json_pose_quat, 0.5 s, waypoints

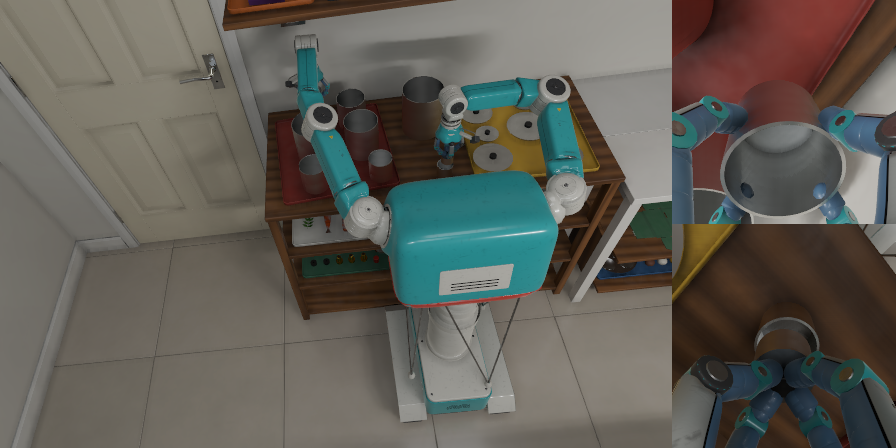R 359 -21 102, 1 -1 -100, 1 100 -1, 7, tips 0 -10 121, 10 0 121, 0 10 122, -11 0 122. L 664 398 165, 17 4 -99, 17 98 7, 58, tips 0 35 122, 36 0 122, 0 -37 122, -36 0 122. Base. Camera -740 289 1267, 60 5 -80, -6 -99 -11
{"right": {"position": [0.359, -0.021, 0.102], "rotation": [0.004, 0.003, 1.000, -0.004], "gripper": 0.007, "thumb": [0.000, -0.010, 0.121], "index": [0.010, 0.000, 0.121], "middle": [0.000, 0.010, 0.122], "ring": [-0.011, 0.000, 0.122]}, "left": {"position": [0.664, 0.398, 0.165], "rotation": [0.081, 0.086, 0.993, 0.028], "gripper": 0.058, "thumb": [0.000, 0.035, 0.122], "index": [0.036, 0.000, 0.122], "middle": [0.000, -0.037, 0.122], "ring": [-0.036, 0.000, 0.122]}, "base": [0.000, 0.000, 0.000]}

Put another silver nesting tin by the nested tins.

{"right": {"position": [0.358, -0.020, 0.101], "rotation": [0.003, 0.003, 1.000, -0.003], "gripper": 0.000, "thumb": [0.000, 0.010, 0.107], "index": [-0.018, 0.000, 0.099], "middle": [0.000, -0.021, 0.097], "ring": [0.019, 0.000, 0.098]}, "left": {"position": [0.596, 0.338, 0.228], "rotation": [0.058, 0.086, 0.994, 0.020], "gripper": 0.044, "thumb": [0.000, 0.002, 0.106], "index": [-0.010, 0.000, 0.095], "middle": [0.000, 0.010, 0.095], "ring": [0.009, 0.000, 0.096]}}
